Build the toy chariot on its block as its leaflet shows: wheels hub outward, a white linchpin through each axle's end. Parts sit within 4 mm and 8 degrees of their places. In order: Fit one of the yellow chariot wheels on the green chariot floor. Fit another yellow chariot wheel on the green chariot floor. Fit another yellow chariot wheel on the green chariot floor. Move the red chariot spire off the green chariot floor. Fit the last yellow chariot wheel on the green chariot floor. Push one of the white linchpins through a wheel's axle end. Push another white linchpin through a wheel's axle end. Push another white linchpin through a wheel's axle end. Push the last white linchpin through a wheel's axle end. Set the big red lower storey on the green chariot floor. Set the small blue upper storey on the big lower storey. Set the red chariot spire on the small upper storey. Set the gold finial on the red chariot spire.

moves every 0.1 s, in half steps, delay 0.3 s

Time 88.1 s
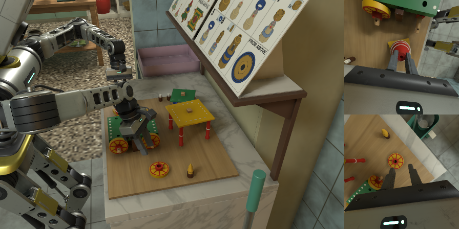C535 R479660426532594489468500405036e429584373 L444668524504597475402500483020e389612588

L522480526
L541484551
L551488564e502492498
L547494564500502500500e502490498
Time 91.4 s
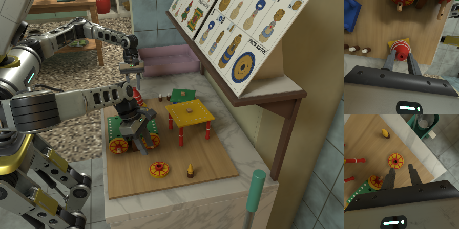C535 R479660426532594489468500405036e429584373 L455668539505597475401501483032e390611587

R515502375e441548418 L526488407488474496500
R515502375e440546428 L533502384485468494500
R511502397 L537508372483464491500
R507502428 L539506370481464491506e559498458
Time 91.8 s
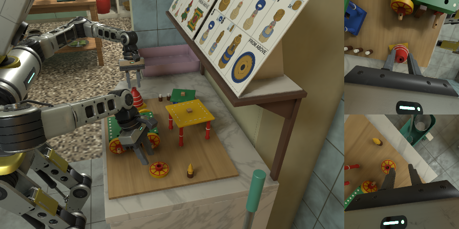C535 R481660412532594490468501405036e422590361 L457662534507596472402501478032e392610586

R504500456 L539504370481464489500
R504498476 L541502371484462487510
R502498488 L541504371486462488500
L541504371486462486500
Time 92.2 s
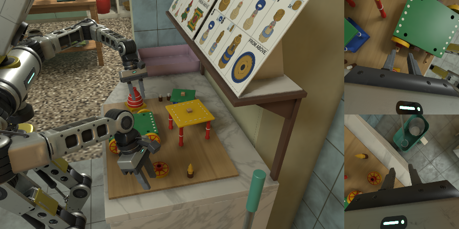C535 R483661390532594490468501405036e411597349 L465663507520591465411502454034e404610579

L543504371486462484500
L543506371487462482500
L541514373489462482500e554520379
Re500502500 L537524374488462484503e542528367
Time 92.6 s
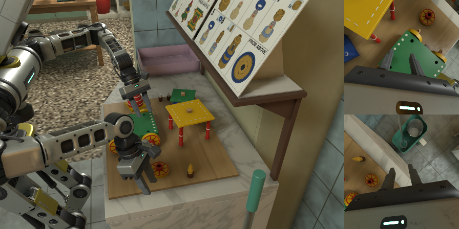C535 R484660386532594490468501405036e410598348 L474664480538585463427503431044e419611563

L530534377490464486500e528538365
L523540388490466488500e514542367
L517540416491472491500e502538393
L512534445495480493500e495532424
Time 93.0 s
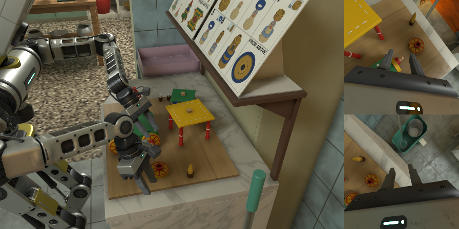C535 R484660387533594489468500405036e410598348 L483667452557577469449503414046e431615537

L508526473499490496500e494524459
L504518488
L502510498500498498500
hold
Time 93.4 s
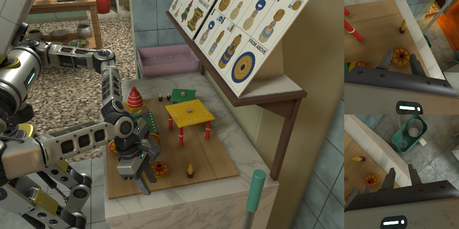C535 R484660387532594489468500405036e410598348 L487675434566571478468500405047e432623514

L500500500500500500500
hold
L502502500
L506512501
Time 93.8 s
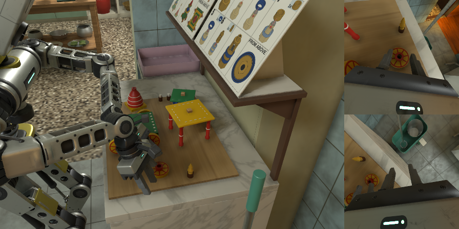C535 R484660387532594490468500405036e410598348 L487677432568571479470500405047e431625512

L508524499
L508532499
L508534501
L504526501
L502516500
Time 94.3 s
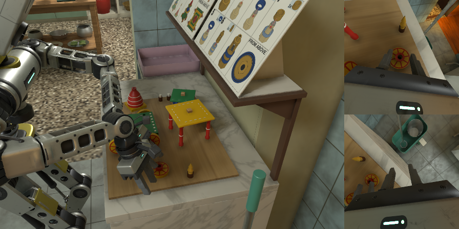C535 R484660387532594490468500405036e410598348 L488680432567571479470500405047e431626511

L500506500
hold
hold
L500500500500500500469
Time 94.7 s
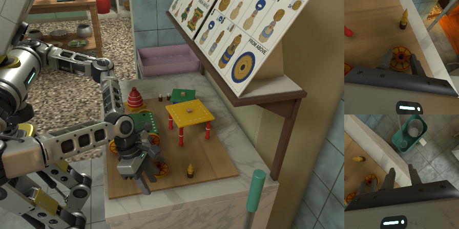C535 R484660387532594490468500405036e410598348 L489685432568571479470500405047e430629510

hold
hold
hold
hold
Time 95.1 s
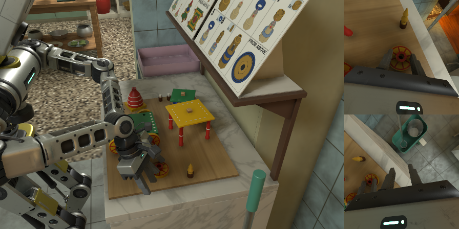C535 R484660387532594490468500405036e410598348 L489685432568571479470500405027e430629510

hold
hold
L500488500
L498474502500498502500
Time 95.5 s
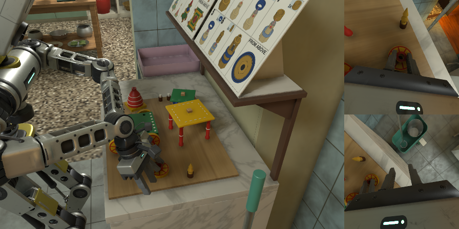C535 R484660387532594490468500405036e410598348 L489685432568571479470500405027e430629510

L484454514503488509500
L465440531503472519500
L442434550504456531500
L427434568502442543500
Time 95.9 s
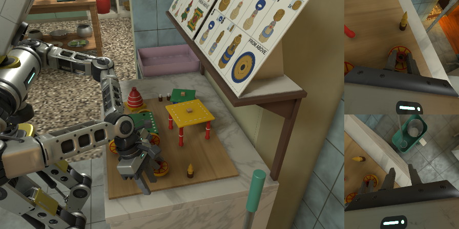C535 R484660387532594490468500405036e410598348 L489682433567572480471500404027e431628511

L421438581499436546500
L424446592495434548500
L430460603489434547500e502482567
L435470612485434546500e498466593
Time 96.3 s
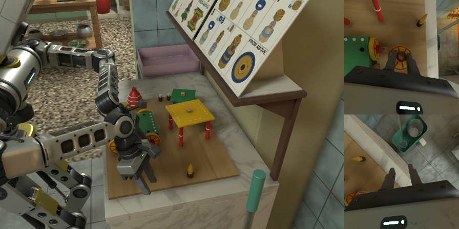C535 R484660387532594490468500405036e410598348 L476668444551586501505498400027e432620513

Re500500500 L436482616479434545500e487476617
L436492618473434545500e472506631
L440498616468434542500
L443504615464436535500
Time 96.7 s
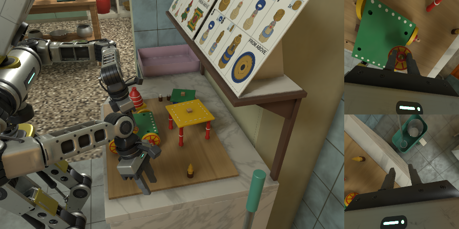C535 R484660387532594490468500405036e410598348 L461660466517598508551498414027e432615527

L445508609463438529500
R500500500 L450512602462440525500
L457522589459440520500
L461534575456440514500e358540598
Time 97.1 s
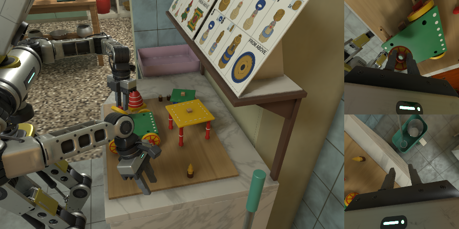C535 R484660387532594490468501405036e410598348 L448659490492598484585498448027e422620557

L467548560454442507500e348526583
L473558547455446503500
R500500500 L482562528462456498500
L490560513472468496500
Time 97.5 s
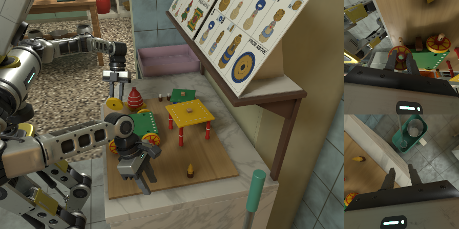C535 R484660387532594490468501405036e410598348 L439665508495587451599500490027e396628583

L496550499484482498500
L499534494494492499500
L501520494498496500500
L501512496
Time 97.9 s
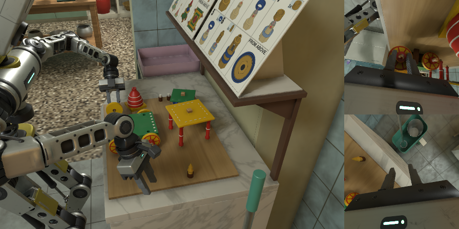C535 R484660387533594490468501405036e410598348 L436678513513572432598500519027e371629592

L500506498
hold
hold
hold
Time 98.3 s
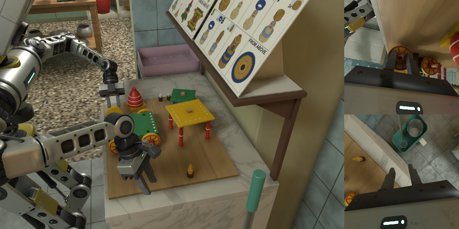C535 R484660387532594490468500405036e410598348 L436682512515571431598500521027e370630592

L502500498
L503500496
L503500494
L501500490
L502500488
L501500490
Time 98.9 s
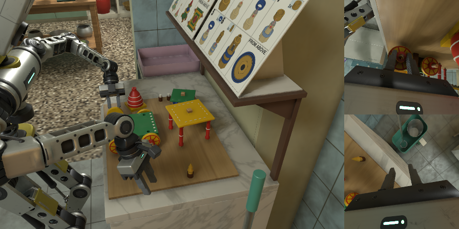C535 R484660387532594490468500405036e410598348 L436682512515571431598500521027e371630591

L501500490
L501500490
L503500490
L504500488
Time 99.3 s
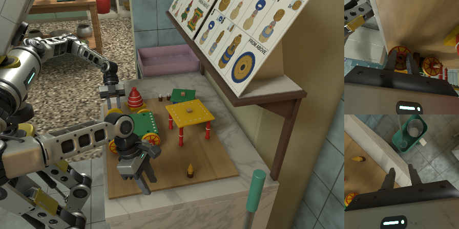C535 R484660387532594490468500405036e410598348 L437682509515571431598500521027e372632591

L502500488
L501500490
L501500490
L501500490
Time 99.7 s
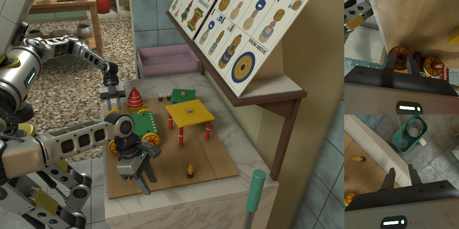C535 R484660387532594490468500405036e410598348 L437682507515571431598500521027e374633590

L503500490
L503500490
L501500490
L501500490
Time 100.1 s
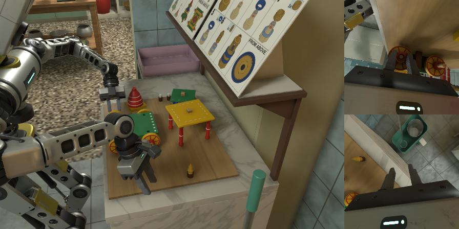C535 R484660387532594490468500405036e410598348 L438682505515571431598500521027e376634589

L502500488
L502500488
L501500490
L501500492
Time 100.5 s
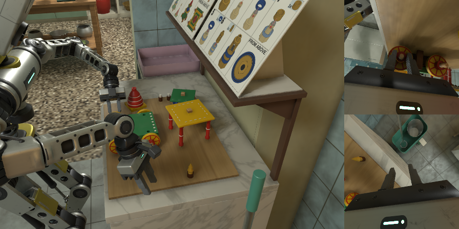C535 R484660387532594490468500405036e410598348 L438682503515571431598500521027e377635589

L501500494
hold
hold
hold
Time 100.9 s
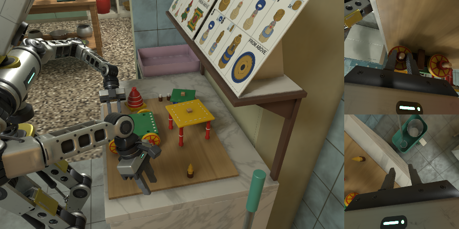C535 R484660387532594490468500405036e410598348 L438682501515571431598500521027e378636588

L500500500500500500510
L500500500500500500509
hold
hold
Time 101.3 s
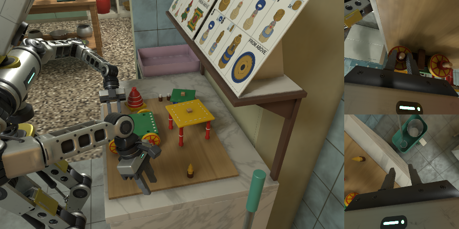C535 R484660387532594490468500405036e410598348 L438682501515571431598500521027e378636588

hold
hold
L498494514
L498490530502500500500
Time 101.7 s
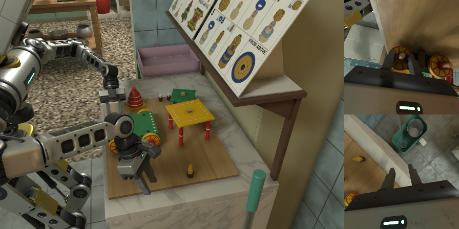C535 R484660387532594490468500405036e410598348 L438682501515571431598500521036e378636588

L514480543514506502500
L537472550528514504495
L571472555545522507500
L600478561562526507495
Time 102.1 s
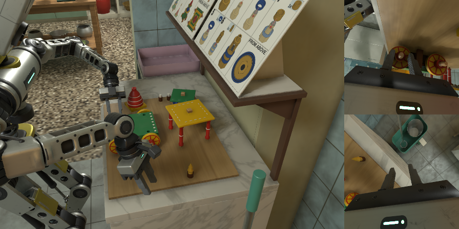C535 R484660387533594490468500405036e410598348 L438681505514572432598500521036e377634589

L614476561568528504500
L616474564571526500500
L606482576571526496500e595448429
L594492591570528492500
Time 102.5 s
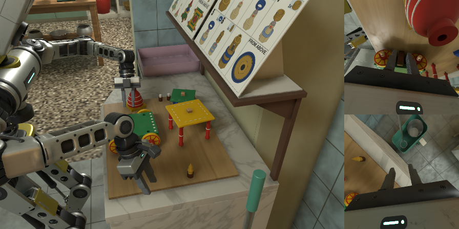C535 R484660387532594489468500405036e410598348 L455675517502592460600500504026e393632583

L578500603567528488500
L563506604561526487500
L548508586548522487500
L534510558534516489500
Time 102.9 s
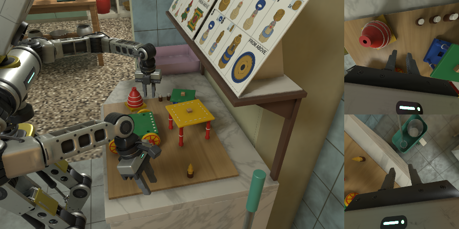C535 R484660387533594489468500405036e410598348 L476672534501600509599500484026e414623569

L520512531519510493500
L510512516509504497500
L505508507
hold
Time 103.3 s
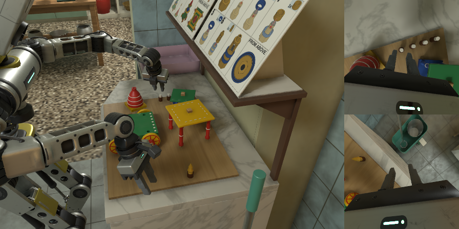C535 R484660387532594490468500405036e410598348 L485674550512592538596500471026e416620566

hold
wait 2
L500514502
L499528506
L499536506502500498500
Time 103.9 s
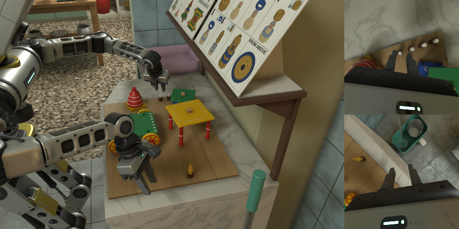C535 R484660387532594490468500405036e410598348 L486675551512591540595500470026e417621566

L499534506
L498528502
L500516502
L500508500
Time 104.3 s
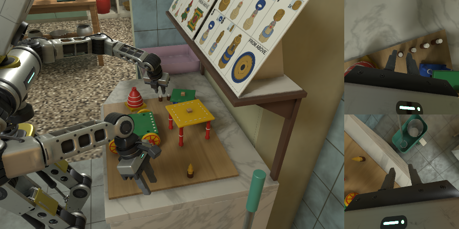C535 R484660387532594490468500405036e410598348 L485680552513591540595500470026e416623566

L500502500
hold
L500498500500500500474
hold
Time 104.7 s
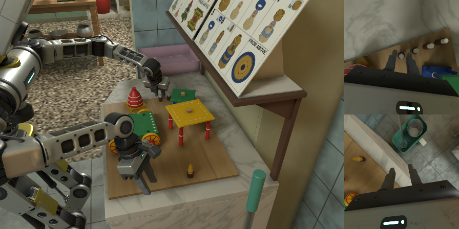C535 R484660387532594490468500405036e410598348 L485684553513590541595500470026e416625565

L500500500
hold
hold
hold
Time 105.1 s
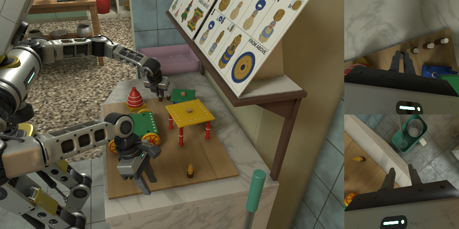C535 R484660387532594490468500405036e410598348 L485684553513590541595500470012e416625565

L500490500
L500480500
L500470500
L499466496500498500500
L488468472500490500500
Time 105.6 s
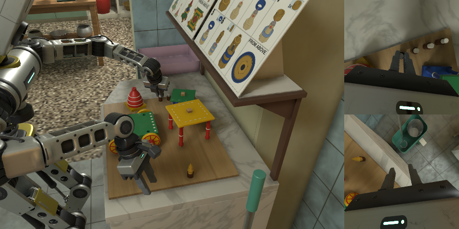C535 R484660387532594490468500405036e410598348 L485684553513590541595500470012e416625566

L474472442500480500500
L463474412500468500500
L455476392500460500500e536484449
L451480383500458502500e539466439
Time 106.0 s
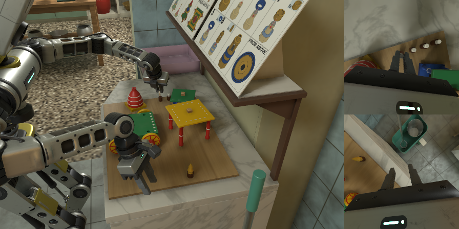C535 R484660387532594490468500405036e410598348 L484677550512590541596499473012e416622565

L452480386500458502500e538452433
Re500500500 L458482403500464502500e531450438
L465486424500472500500e522460449
L479498452500482500500e511474467
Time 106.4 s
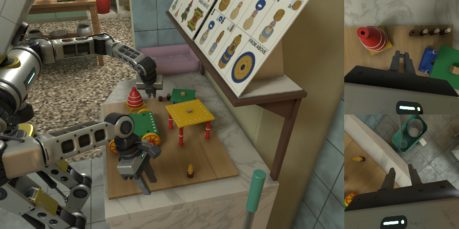C535 R484660387532594489468500405036e410598348 L475672529501590543600499499012e423618556

L489512476500490500500e507488479
L497516493e503496490
L500512498e501492496
Le500494498
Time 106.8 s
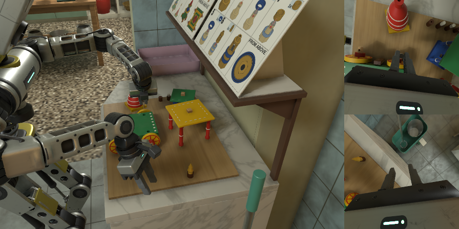C535 R484660387533594490468500405036e410598348 L468669512492590542598499520012e428610545

hold
hold
hold
L500502500498500502500
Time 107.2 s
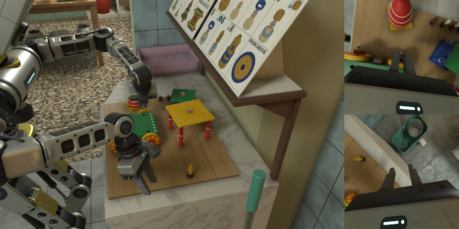C535 R484660387532594490468500405036e410598348 L468672511491590542598499522012e429609543

L500506498
L500508500
L500510500
L500510500
L500510500
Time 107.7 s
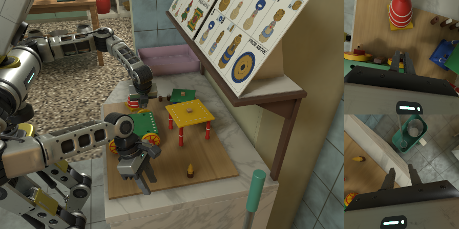C535 R484660387533594490468500405036e410598348 L468672511491591541598500522012e429609543

L500510500
L500510500
L500510500
L500510500
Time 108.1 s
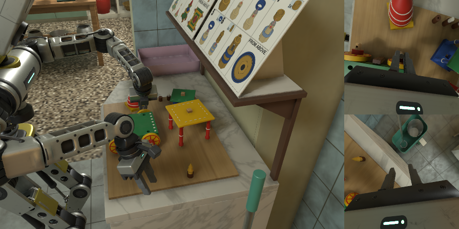C535 R484660387532594490468500405036e410598348 L468674511491591541598500522012e429610543

L500510500
L500508500
hold
hold
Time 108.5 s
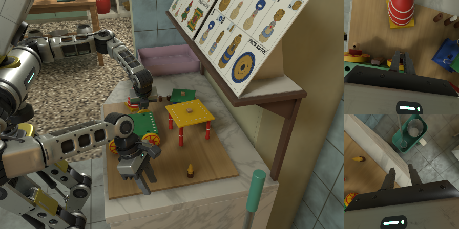C535 R484660387532594490468500405036e410598348 L468676511491591541598500522012e429611543

hold
L500500500500500500510
L500500500500500500507
hold
hold
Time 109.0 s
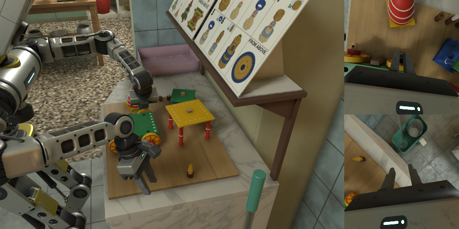C535 R484660387532594490468500405036e410598348 L468677511491591541598500522012e429612543

hold
hold
L501484496
L505470497500504500500
L516468515502520500500
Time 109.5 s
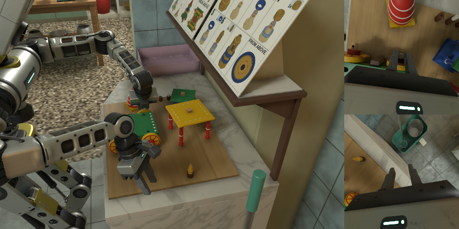C535 R484660387532594490468500405036e410598348 L468677511491591541598500522019e429612543

L530476541506538501503
L547490576508562499500
L558502598510580499507
L565508607510588498500
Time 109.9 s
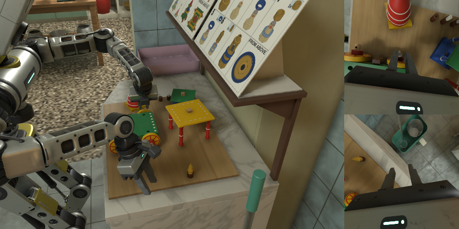C535 R484660387532594490468500405036e410598348 L469673511493590542599500515019e429609543

L565508605511590496500
L564504601511588494500
L559504592509582491500
L546504570505564493500
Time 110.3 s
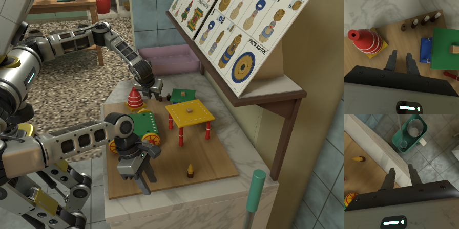C535 R484660387532594490468500405036e410598348 L481672530518587545593500463026e423606556

L531506549503546494500
L520508527503526496500e481498517
L510512514500512498500e493502507
Le498500502
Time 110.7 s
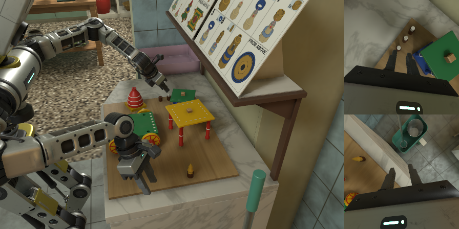C535 R484660387533594490468500405036e410598348 L493673550546583532557500418026e411607572

hold
hold
hold
L502514502
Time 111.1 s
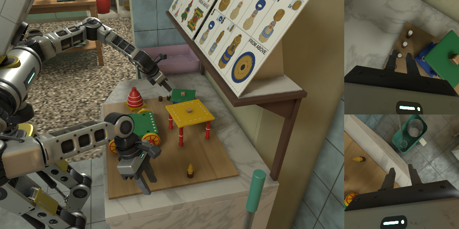C535 R484660387533594490468500405036e410598348 L496675554551582526546500411026e409607574

L503528505
L505536505
L504534503
L502524502
